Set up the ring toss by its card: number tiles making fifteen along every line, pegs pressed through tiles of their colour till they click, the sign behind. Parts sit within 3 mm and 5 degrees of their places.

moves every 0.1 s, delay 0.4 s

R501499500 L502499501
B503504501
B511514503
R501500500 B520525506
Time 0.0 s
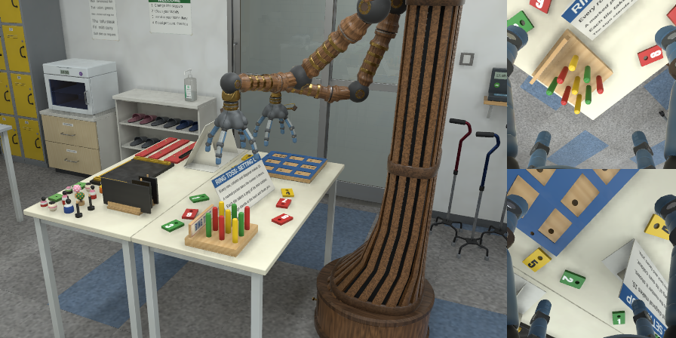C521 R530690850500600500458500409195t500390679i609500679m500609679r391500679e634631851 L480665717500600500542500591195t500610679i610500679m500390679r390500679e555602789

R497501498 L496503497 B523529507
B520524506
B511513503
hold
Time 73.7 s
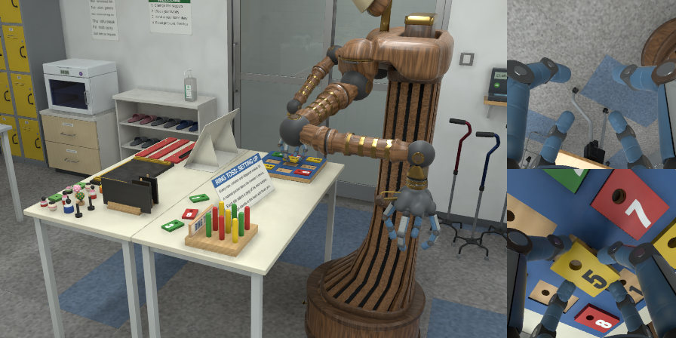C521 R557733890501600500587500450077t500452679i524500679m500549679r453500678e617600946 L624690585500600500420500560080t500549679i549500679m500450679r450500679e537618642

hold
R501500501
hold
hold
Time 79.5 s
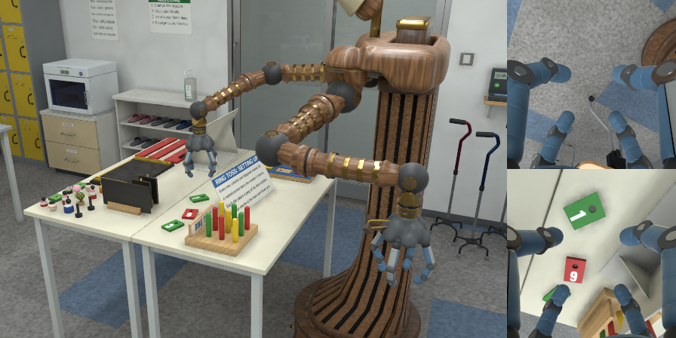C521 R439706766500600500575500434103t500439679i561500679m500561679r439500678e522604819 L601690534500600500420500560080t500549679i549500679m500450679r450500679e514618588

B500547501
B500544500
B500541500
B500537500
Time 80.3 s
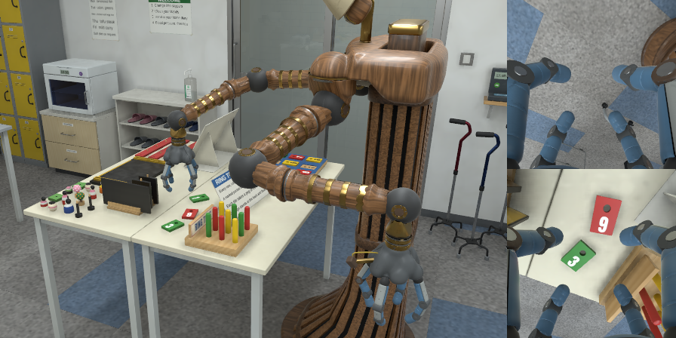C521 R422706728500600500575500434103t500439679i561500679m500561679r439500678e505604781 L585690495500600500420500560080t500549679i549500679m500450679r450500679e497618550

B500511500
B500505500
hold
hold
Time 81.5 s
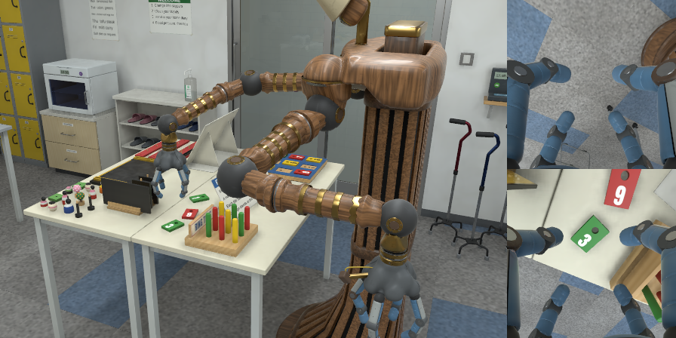C521 R417706716500600500575500434103t500439679i561500679m500561679r439500678e501604771 L579690483500600500420500560080t500549679i549500679m500450679r450500679e493618540

R500539497e499524481
R500536497e500524481
R500530498e500522483
R501520499e500516487
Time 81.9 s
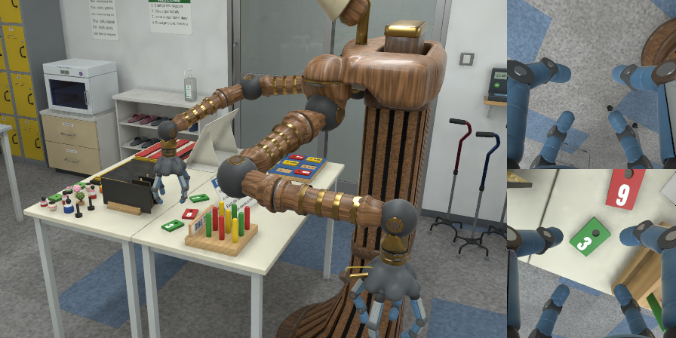C521 R417716715501600500575500434103t500439679i561500679m500561679r439500678e500612767 L579690483500600500420500560080t500549679i549500679m500450679r450500679e493618539

R502512500e500510491
R501503500
hold
R501499500
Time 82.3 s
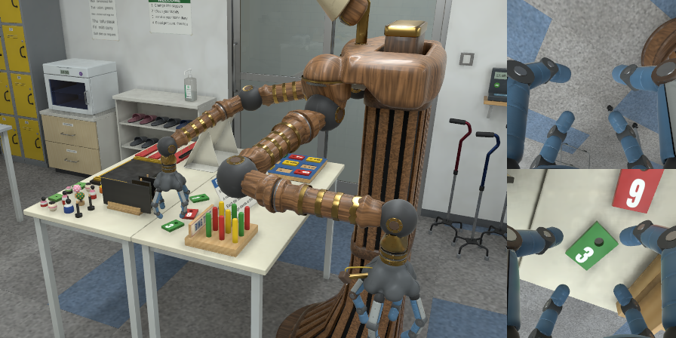C521 R416731713501600500575500434103t500439679i561500679m500561679r439500678e500621761 L579690483500600500420500560080t500549679i549500679m500450679r450500679e493618539

hold
R502501500t500503500i497500500m500497500r502500500
R502509500t500505500i495500500m500495500r504500500
R501519499t500505500m500495500r504500500
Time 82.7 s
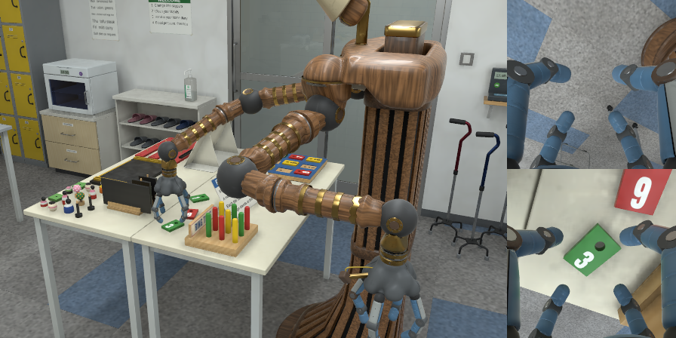C521 R416733713500600500575500434103t500439679i561500679m500561679r439500678e500622760 L579690483500600500420500560080t500549679i549500679m500450679r450500679e493618539

R501521499t500505500i495500500m500495500r504500500
R501517500t500505500i495500500m500495500r504500500
R502511500500501501500t500505500i495500500m500495500r504500500
R502505501t500505500i495500500m500495500r504500500
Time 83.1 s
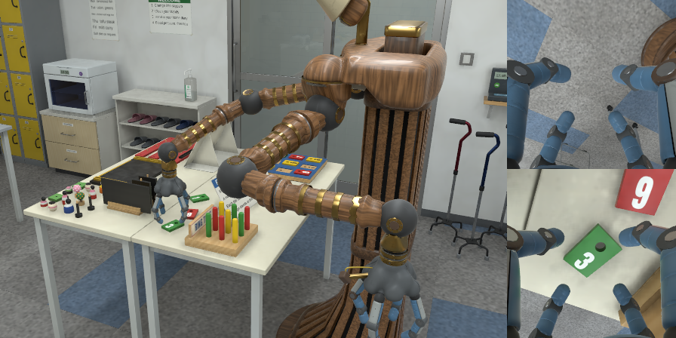C521 R416737713500600500575500434096t500442679i558500679m500558679r441500678e501625758 L579690483500600500420500560080t500549679i549500679m500450679r450500679e493618539

R501501501t500505500i495500500m500495500r504500500
Rt500505500i495500500m500495500r504500500
Rt500505500i495500500m500495500r504500500
Rt500505500i500499500m500495500r500500501
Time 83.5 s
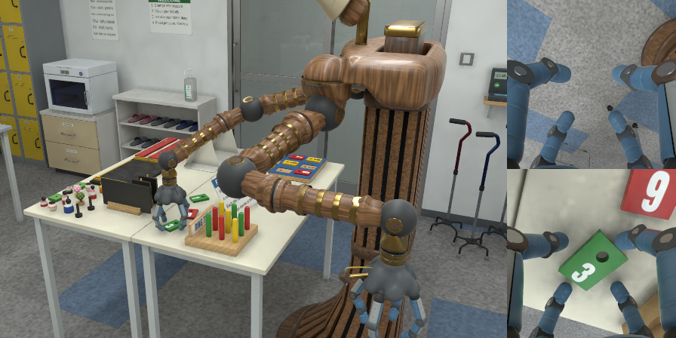C521 R416744713500600500574500433084t500449679i552500679m500552679r446500678e502629755 L579690483500600500420500560080t500549679i549500679m500450679r450500679e493618540

Rt500505500m500495500r499500500
Rt500505500m500495500
Rt500505500m500495500
Rt500505500m500495500
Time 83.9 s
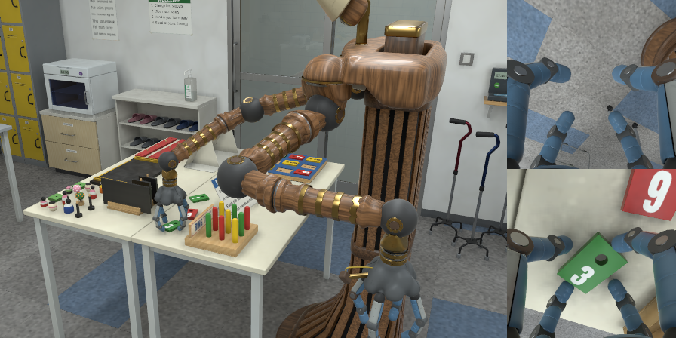C521 R416744713500600500574500433073t500454679i548500679m500547679r449500679e502630755 L579690483500600500420500560080t500549679i549500679m500450679r450500679e493618540

Rt500505500m500495500
Rt500505500m500495500
Rt500502500m500495500
Rt500502499i496500499m500496498r504500499
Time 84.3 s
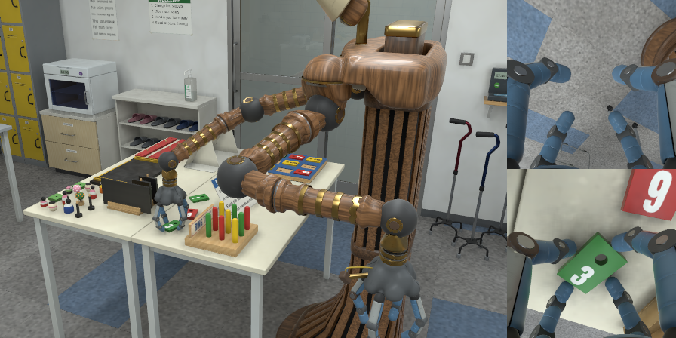C521 R416744713500600500574500433059t500462679i549500679m500541679r448500679e502630755 L579690483500600500420500560080t500549679i549500679m500450679r450500679e493618540

Rt500505497i491501497m500492496r508500498
Rt500508496i487501496m500488495r512500497
hold
R502498502i489500497
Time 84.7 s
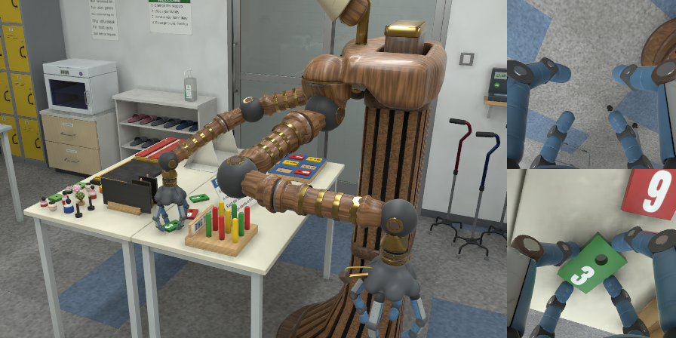C521 R416744713500600500574500433053t500465679i549499679m500538680r448500679e502630755 L579690483500600500420500560080t500549679i549500679m500450679r450500679e493618540

R504491507500504500500
R506483515500509500500e499486517
R508471530499517500500e502476536
R512461543499525500500e506470550
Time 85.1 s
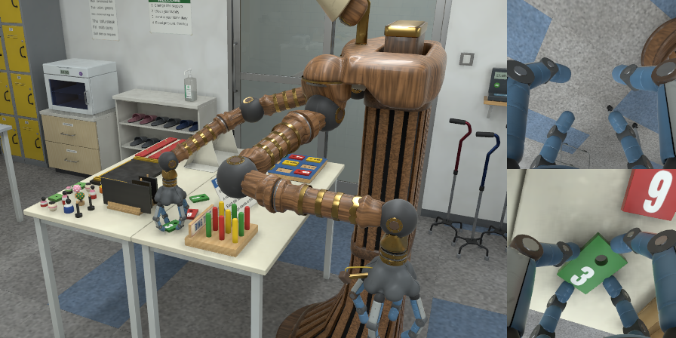C521 R416744713500600500574500433051t500466678i547500678m500537678r450500678e502630755 L579690483500600500420500560080t500549679i549500679m500450679r450500679e493618540

R516456554500532500500e512467557
R520455559500536499500e518466557
R522455560499537499500e521466554
R523455559499537499500e524468550
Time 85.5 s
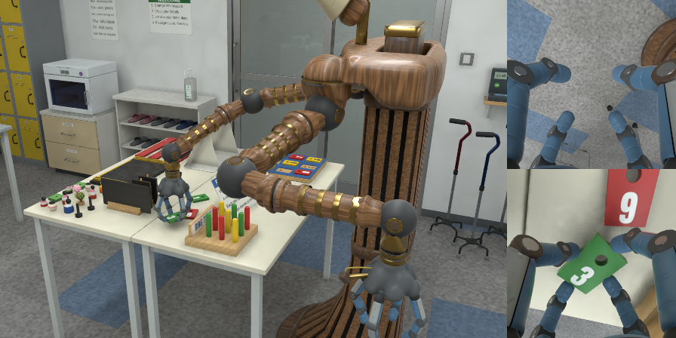C521 R419733725499600500555501417051t500466678i547500678m500537678r450500678e503619773 L579690483500600500420500560080t500549679i549500679m500450679r450500679e493618539

R525456558500538498500e526467545
R526456556500538498500e529466541 Le499502501
R527457555499538499500e531467538
R529460554499538499500e533470535
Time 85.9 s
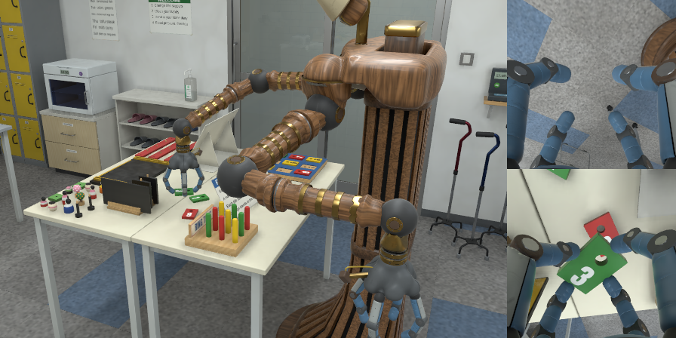C521 R428713750498600500503500400051t500466678i547500678m500537678r450500678e514603799 L579690483500600500420500560080t500549679i549500679m500450679r450500679e493618539

R531471553500537499500e534474531
R532482551500537499500e534481528
R533491550499538499500e534486526
R535497549499538499500e534490524
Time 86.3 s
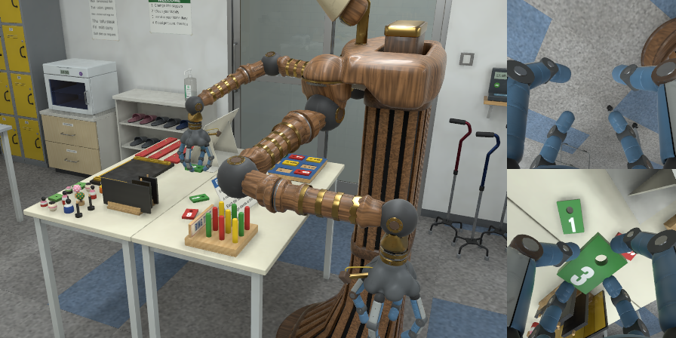C521 R438697771499600500454500411051t500466678i547500678m500537678r450500678e525591813 L579690483500600500420500560080t500549679i549500679m500450679r450500679e493618539

R537500548500537499500e534489521
R538500546500537499500e535488519
R539498544500537500500e536488518
R541499544500537500500e536488516
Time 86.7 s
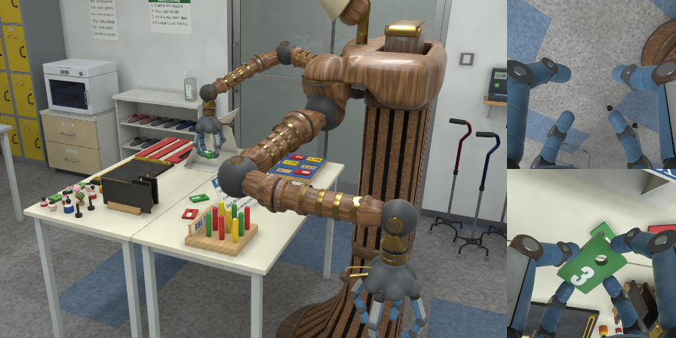C521 R455691796499600500409499458051t500466678i547500678m500537678r450500678e546579830 L579690483500600500420500560080t500549679i549500679m500450679r450500679e493618540

R543499542499537499500i490499497e537488514
R544500540499537499500e538488512
R545500540500537500500
R547502538500537500500e545502514
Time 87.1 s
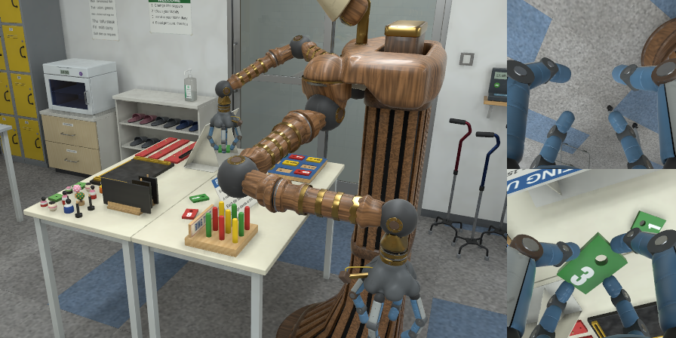C521 R472691816499600501401499514051t500466678i547500678m500537678r450500678e563573838 L579690483500600500420500560080t500549679i549500679m500450679r450500679e493618540

R549508537500537499500e546508514
R550517536500537499500e541506510
R551526534500536500500e536505507
R552534533500537500500e534509506
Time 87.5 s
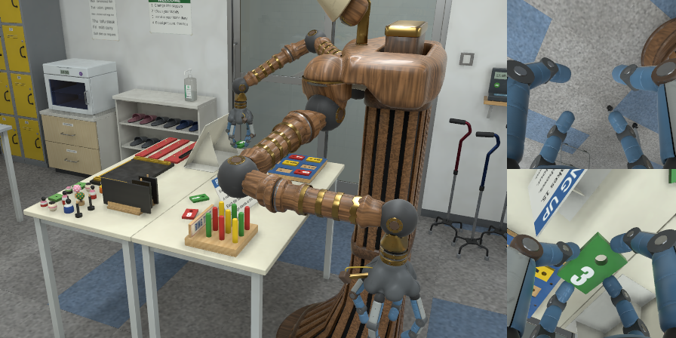C521 R491691833500600500425500566051t500466678i547499678m500536678r450500678e582570843 L579690483500600500420500560080t500549679i549500679m500450679r450500679e493618540

R554539532500537500500e534515506
R555541530500536500500e536521506
R554541527501535500500e542530505
R551541524501532500500e546540503
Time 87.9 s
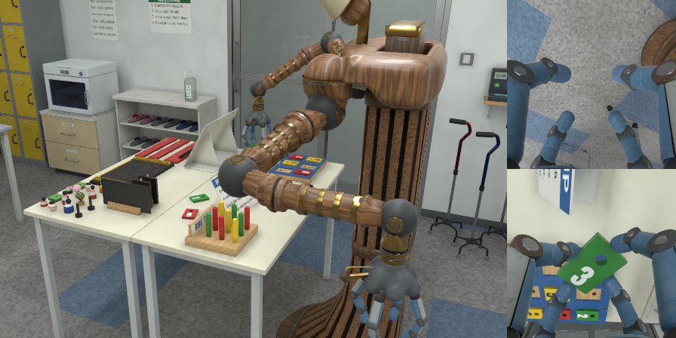C521 R514702848500600500473500596051t500466678i547499678m500536678r450500678e600573847 L579690483500600500420500560080t500549679i549500679m500450679r450500679e493618540

R539536518500524500500e539541501
R527528511500516500500e522531500
R513520505501508500500
R504512502
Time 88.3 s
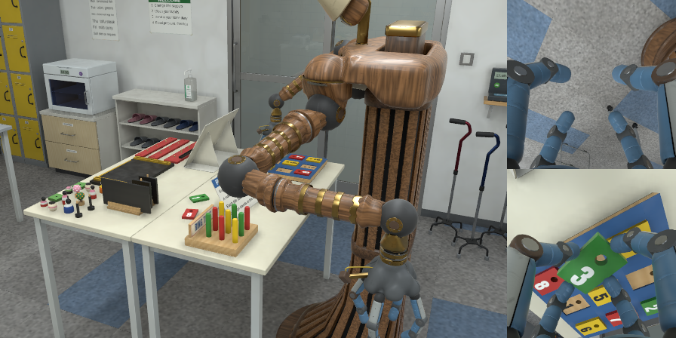C521 R537721860500600500526500597051t500466678i547499678m500536678r450500678e618586849 L579690483500600500420500560080t500549679i549500679m500450679r450500679e493619540

R501504500501500499500
hold
hold
hold
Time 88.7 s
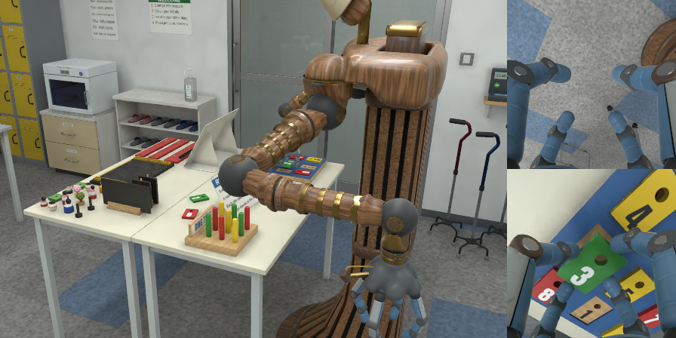C521 R544731863500600499540501592051t500466678i547499678m500536678r450500678e625596849 L579689483500600500420500560080t500549679i549500679m500450679r450500679e492618540

R501499500500500501500
hold
R500502499500501500500
R499507499
